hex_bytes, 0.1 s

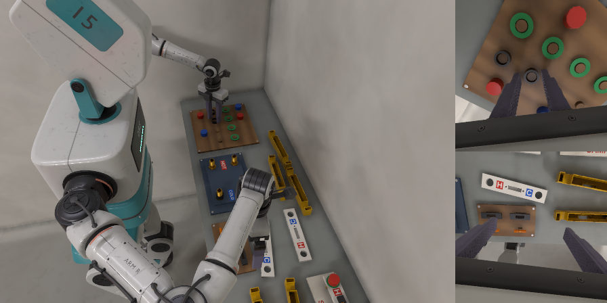R 58 824 434, 0 100 0, 10 0 -99, 128. L -74 967 1121, 0 100 -1, 81 0 -58, 39. Base. Camera 991, -1 73 68, 100 2 0

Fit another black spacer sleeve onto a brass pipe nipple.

8008008008008008000007FD7FF81E800800800B16800800800
